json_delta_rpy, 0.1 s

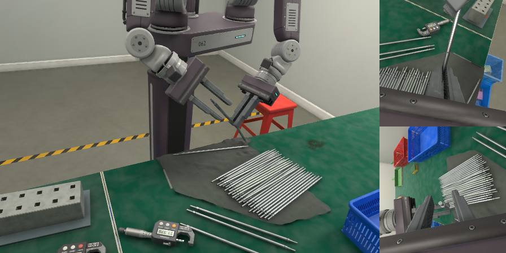R 422 -284 1031, 53 60 -60, 0 -71 -71, 36. L 414 -200 955, 0 -71 -71, -100 1 0, 7. Camera 803 -750 1358, -61 57 -55, 65 76 6

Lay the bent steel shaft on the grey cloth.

{"right": {"position": {"x": -10.8, "y": -11.3, "z": 7.8}, "rotation": {"roll": -0.9, "pitch": 1.2, "yaw": 0.5}}, "left": {"position": {"x": -2.8, "y": 6.0, "z": -14.4}, "rotation": {"roll": 2.8, "pitch": 0.6, "yaw": -1.3}, "grip": 0.00}}
